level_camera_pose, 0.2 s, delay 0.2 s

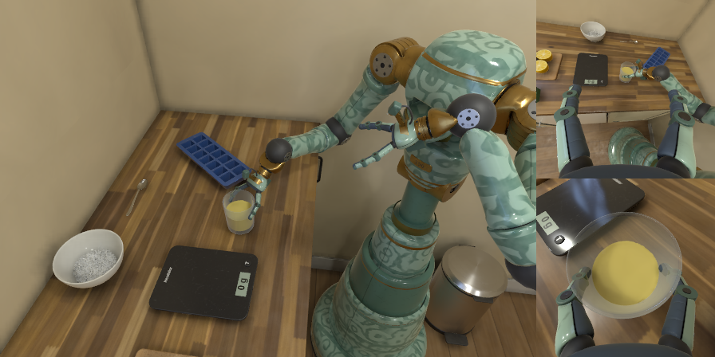R -70 693 641, -56 64 -52, -68 0 74, 69, tips 0 -41 98, 0 39 98. L 163 395 513, -80 53 29, 25 -14 96, 83, tips 0 50 96, 0 -49 97. Camera 757, 0 68 73, 100 0 0
R483673410444564448432500574069t500500500i500500500 L541599378420553529525486596083t500500500i500500500

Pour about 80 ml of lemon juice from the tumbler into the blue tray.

R481665415442565450435500576054t500537496i500446479
